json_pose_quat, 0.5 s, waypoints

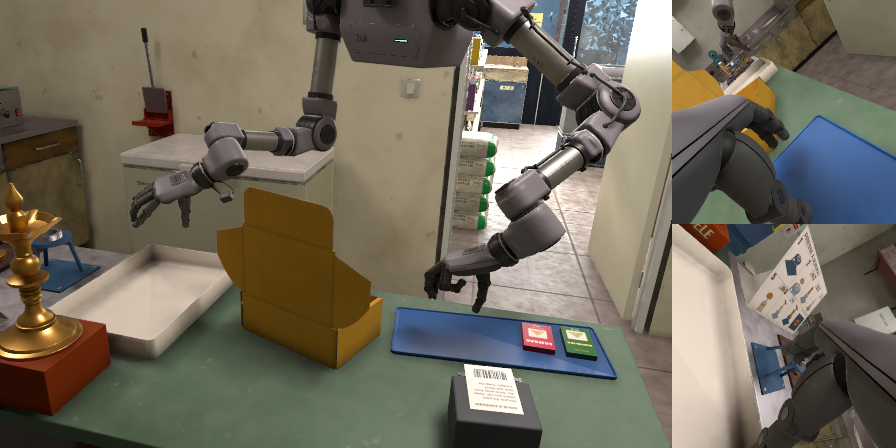R 546 -252 146, 12 -47 -87, 95 -22 24, 96, tips 15 -12 123, 26 105 124, 5 106 125, -16 106 122, -40 102 103. L 261 376 93, 5 -14 -99, -32 93 -15, 72, tips 15 -3 124, 24 -90 125, 5 -91 125, -11 -40 66, -27 -37 59. Base. Camera 1124 887 607, -67 -66 -35, -71 71 3
{"right": {"position": [0.546, -0.252, 0.146], "rotation": [0.231, 0.773, 0.582, -0.099], "gripper": 0.096, "thumb": [0.015, -0.012, 0.123], "index": [0.026, 0.105, 0.124], "middle": [0.005, 0.106, 0.125], "ring": [-0.016, 0.106, 0.122], "little": [-0.040, 0.102, 0.103]}, "left": {"position": [0.261, 0.376, 0.093], "rotation": [0.015, -0.166, 0.983, -0.073], "gripper": 0.072, "thumb": [0.015, -0.003, 0.124], "index": [0.024, -0.090, 0.125], "middle": [0.005, -0.091, 0.125], "ring": [-0.011, -0.040, 0.066], "little": [-0.027, -0.037, 0.059]}, "base": [0.000, 0.000, 0.000]}

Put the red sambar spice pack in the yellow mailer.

{"right": {"position": [0.547, -0.252, 0.146], "rotation": [0.232, 0.773, 0.582, -0.098]}, "left": {"position": [0.152, 0.487, 0.074], "rotation": [0.001, -0.261, 0.965, -0.006], "gripper": 0.073, "index": [0.025, -0.091, 0.125]}}
